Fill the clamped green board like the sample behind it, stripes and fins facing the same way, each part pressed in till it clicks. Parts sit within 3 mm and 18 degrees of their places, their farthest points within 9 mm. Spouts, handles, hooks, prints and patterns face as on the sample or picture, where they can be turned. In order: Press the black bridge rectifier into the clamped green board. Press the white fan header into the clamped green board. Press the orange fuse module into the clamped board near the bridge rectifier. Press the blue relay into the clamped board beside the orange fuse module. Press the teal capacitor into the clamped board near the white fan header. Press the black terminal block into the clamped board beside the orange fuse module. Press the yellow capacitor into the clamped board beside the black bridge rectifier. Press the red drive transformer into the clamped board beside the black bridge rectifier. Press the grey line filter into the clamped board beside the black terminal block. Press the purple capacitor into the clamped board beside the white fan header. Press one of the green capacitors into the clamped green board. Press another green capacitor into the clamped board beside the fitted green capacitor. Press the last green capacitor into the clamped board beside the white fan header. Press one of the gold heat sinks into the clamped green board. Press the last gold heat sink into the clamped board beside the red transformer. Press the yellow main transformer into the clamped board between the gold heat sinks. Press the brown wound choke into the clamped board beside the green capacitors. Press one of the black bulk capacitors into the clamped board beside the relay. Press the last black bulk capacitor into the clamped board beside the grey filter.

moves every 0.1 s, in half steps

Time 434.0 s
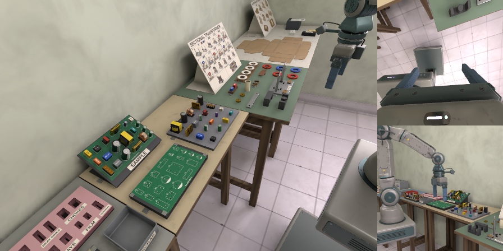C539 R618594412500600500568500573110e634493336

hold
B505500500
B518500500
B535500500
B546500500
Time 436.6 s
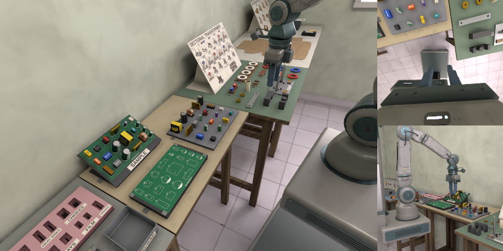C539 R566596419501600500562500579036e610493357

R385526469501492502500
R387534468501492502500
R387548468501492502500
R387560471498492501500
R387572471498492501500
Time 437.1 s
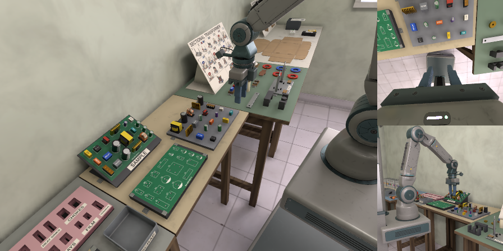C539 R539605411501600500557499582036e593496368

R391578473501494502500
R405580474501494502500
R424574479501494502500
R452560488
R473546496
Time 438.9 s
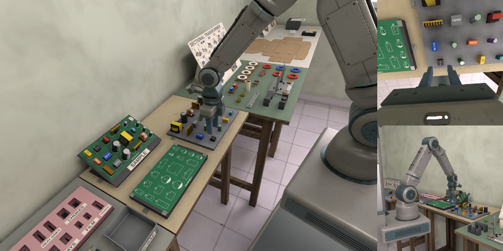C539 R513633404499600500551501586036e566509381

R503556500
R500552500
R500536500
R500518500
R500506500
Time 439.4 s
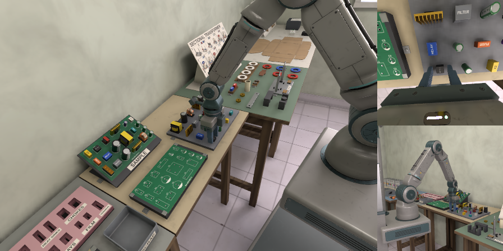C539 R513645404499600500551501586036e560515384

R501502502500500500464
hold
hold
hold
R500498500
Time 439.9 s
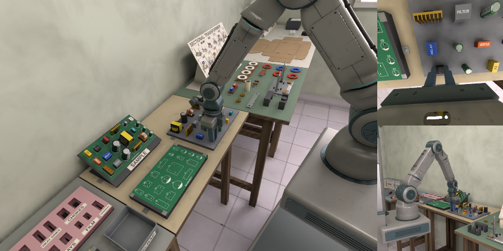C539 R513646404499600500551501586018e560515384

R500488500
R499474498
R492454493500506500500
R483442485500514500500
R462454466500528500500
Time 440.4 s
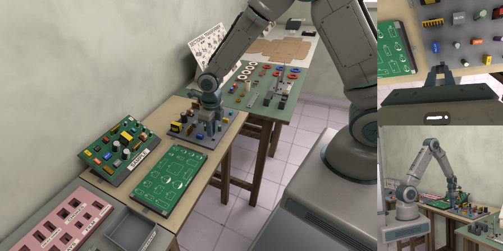C539 R511636402499600500557501582018e564511381

R440478448500544500500
R419494432499560498500
R407498423500568500500
R402500417500572500500
R403500414500574500500
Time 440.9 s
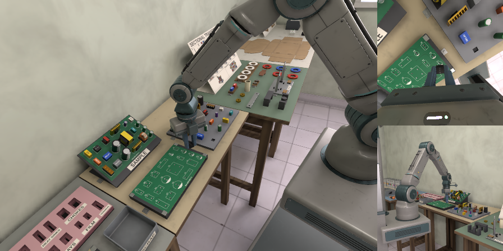C539 R491634385500600500590500544018e553515367

R404500416500576500500
R402500417501576502500
R402500417501574502500
R405500417500572503500
R415502427500566503500
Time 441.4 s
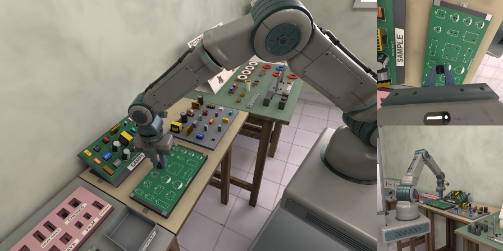C539 R463634361500600500596500472018e538528350

R431504440498556501500
R453514461500538500500
R472522479500520500500
R490520490498508501500
R497514497
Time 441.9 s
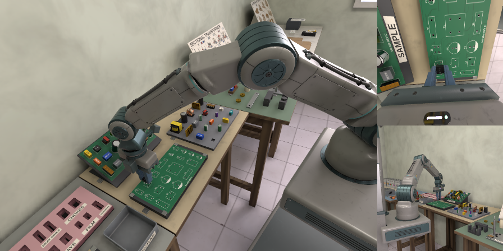C539 R454638353500600499586500450018e531538344

hold
R500504500
hold
hold
hold
R501500502
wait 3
R498500501
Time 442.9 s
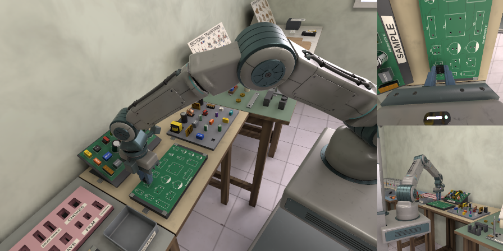C539 R454639353500600499586500450018e531538344

R497502503502500499500
R498508504
R498512501
R500512500
R500512500
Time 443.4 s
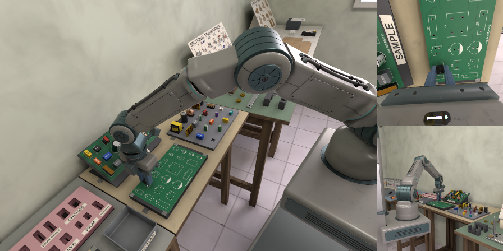C539 R454641354500600500586500450018e530540344

R500512500
R500514500
R500516500
R501520502
R500522500
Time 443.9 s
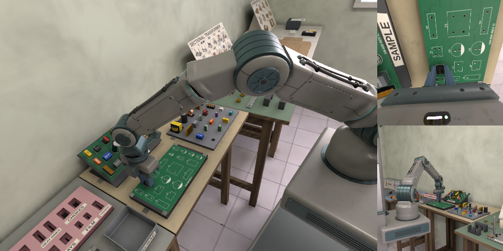C539 R454644354500600500586500450018e529542344

R500528500
R500530500
hold
hold
R500518500
R500508500
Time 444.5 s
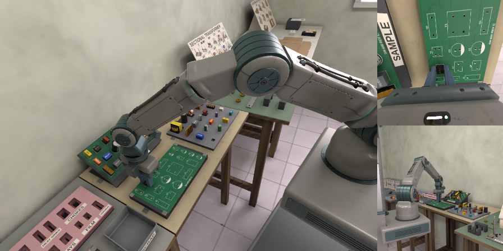C539 R454644354500600500586500450018e529542344

R500502500
R500496500
hold
hold
R500496500500500500510
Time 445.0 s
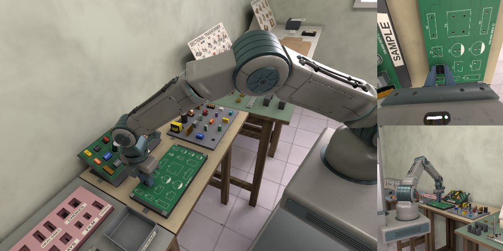C539 R454644354500600500586500450018e529541344

R500496500500500500506
hold
hold
R502494499
R503482500
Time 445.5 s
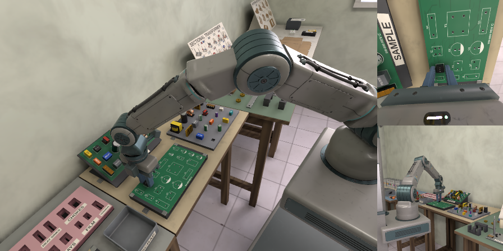C539 R454643354500600500586500450024e530541344

R505468506
R510454512500496500500
R524458532500486500500
R542476559500474500500
R559494583500464500500
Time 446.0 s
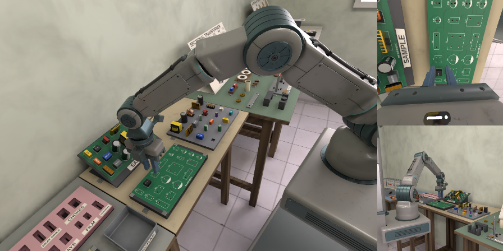C539 R459634360500600500591500458024e535533347

R572500599500456500500
R580500605500454500500
R579500608499452498500
R579500608499452498500
R581500610502452499500
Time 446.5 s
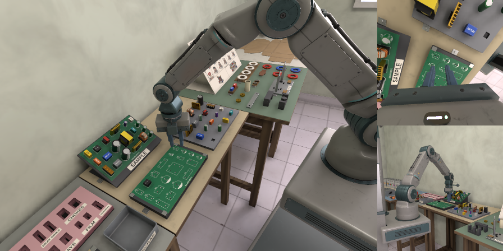C539 R480634391500600500600500503024e544522364

R581498610502452499500
R579498608500452500500
R579500608499452498500
R581500607500450500500
R581500607500450500500
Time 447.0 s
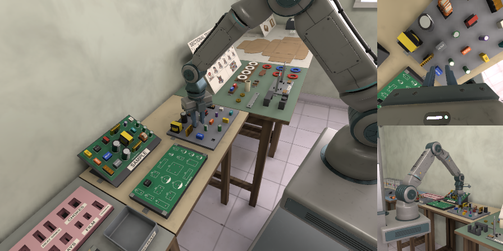C539 R501634419499600500589501546024e556517382

R582500608500452500500
R581500610502452499500
R579500608502452499500
R574500602499454498500
R567504590499458498500
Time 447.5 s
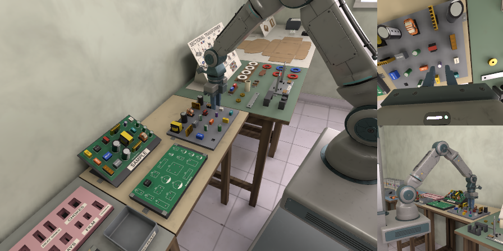C539 R520634445500600500564500576024e568517399

R552510568500468500500
R532518543500480500500
R515522521
R503518507502498499500
R500510500
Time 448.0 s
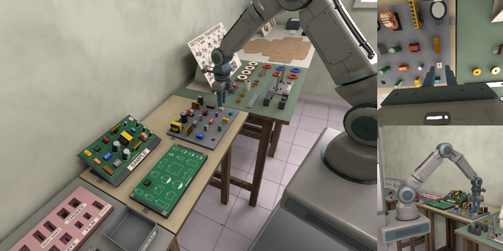C539 R528638455500600500551500586024e572521407

R499506498
hold
hold
hold
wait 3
R500508500
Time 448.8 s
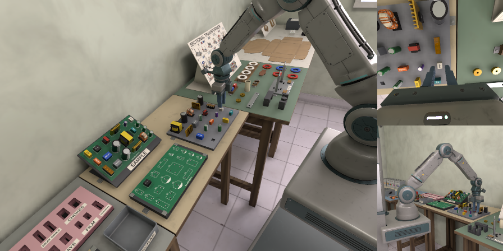C539 R527639455500600500551500586024e571521407

R500516500
R500528500
R500532500
R500526500498500501500
R500512500
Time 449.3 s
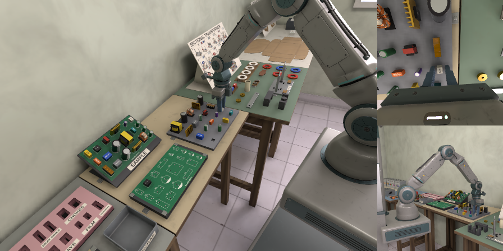C539 R527645455500600499551501586024e570524409

hold
R500500497500500500475
hold
R500500500
hold
R500498500
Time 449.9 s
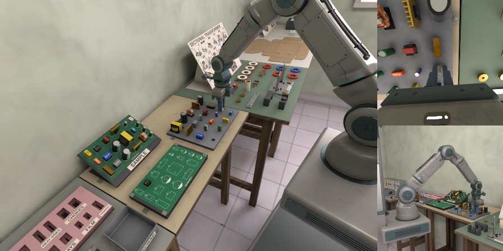C539 R527646455500600499551501586012e570524410

R500488500
R499474498
R494452492
R485434481
R467444460
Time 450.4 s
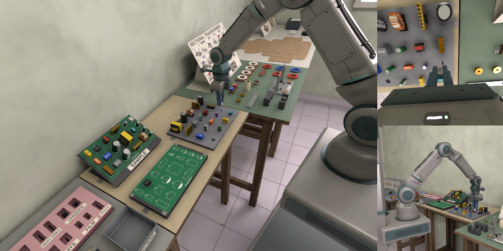C539 R526636453499600500551501586012e572519405

R447466437
R428488417
R421496405
R417498400
R414500400
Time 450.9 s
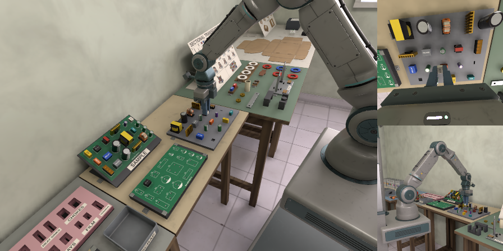C539 R508632432500600500551500586012e564517394

R414500400
R416500399
R417500400
R417502403
R425508414
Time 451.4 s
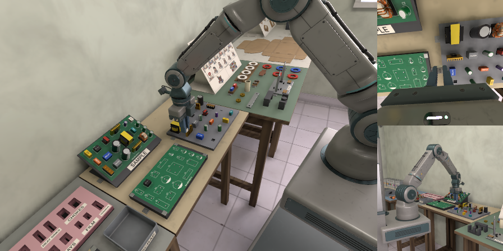C539 R486632405500600499551500586012e552520382

R438516427
R459524449
R476530470
R490524490
R499516498
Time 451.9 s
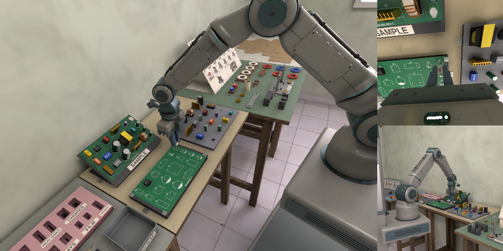C539 R476638393500600499551501586012e544526377

R500508500501498502500
hold
R500502500500500500500
hold
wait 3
R500506500
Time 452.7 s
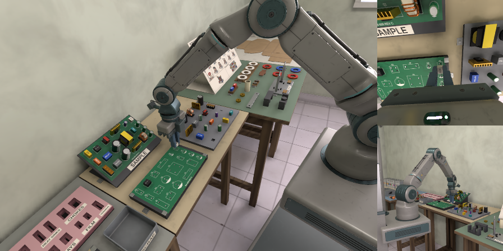C539 R476639393500600499551501586012e544526377

R500510500
R501514502
R501514502
R500514500
R500514500
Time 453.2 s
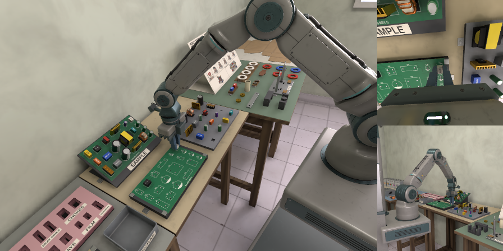C539 R476643393500600499551501586012e543528378

R500516500
R500518500
R502524499
R502530499
R502532499
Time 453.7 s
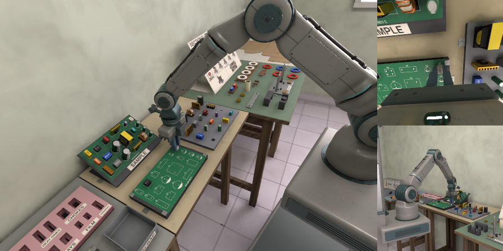C539 R476644393499600500551501586012e542529378

hold
hold
R502518499
R502508499
R502500499
R503496500
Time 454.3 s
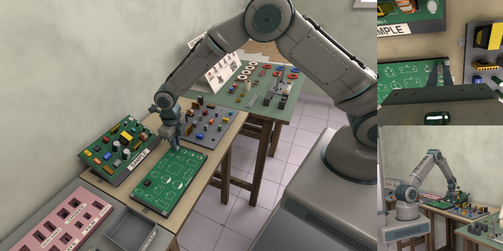C539 R476644393499600500551501586012e542528378

hold
hold
R502496499500500500510
R502496499500500500506
hold
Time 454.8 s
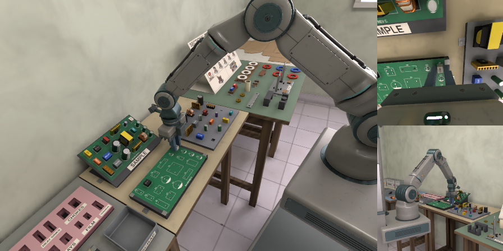C539 R476643393499600499551501586018e542528378

hold
R498492501
R501480502
R503466503500498500500
R508454507500492500500
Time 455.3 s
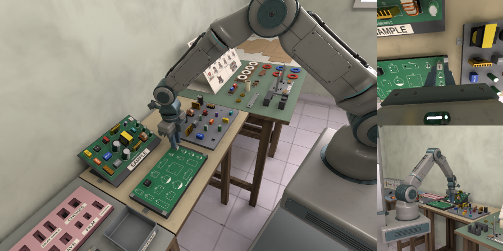C539 R476639393499600499550501586018e544526377

R517458517500480500500
R531476532502464499500
R545494546500448500503
R555500556499434498500
R561500563499428498500
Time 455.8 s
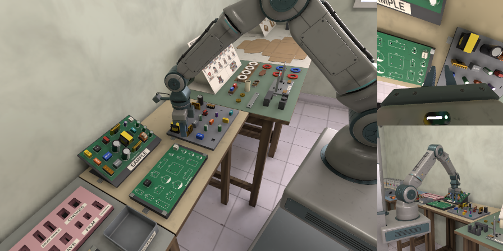C539 R487633404500600499508501600021e552521384

R563500565500426500500
R564500564500424500500
R564500564500424500500
R564500564502424499500
R563500565502424499500
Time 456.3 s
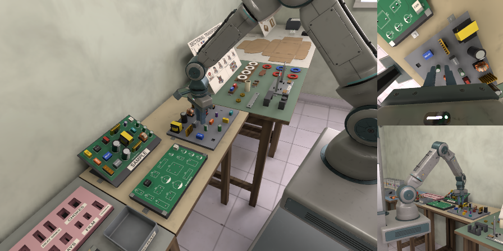C539 R502634420500600500449500586021e565518397

R559500560500430500500
R551504551500440500500
R539510538500456500500
R522520524499472498500
R512524511499486498500
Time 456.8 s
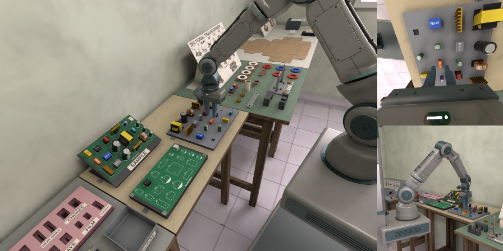C539 R513636432500600499414500552021e575519406

R503518503
R500510500
R500506500
hold
hold
hold
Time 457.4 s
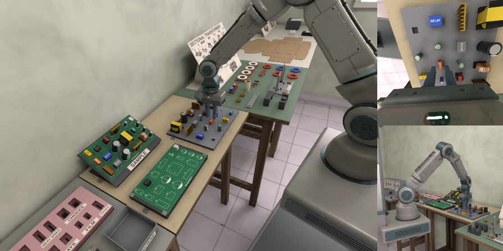C539 R514638432500600499414500551021e574520408

hold
R500508500
R500516500
R499528498
R499534498
R500528500
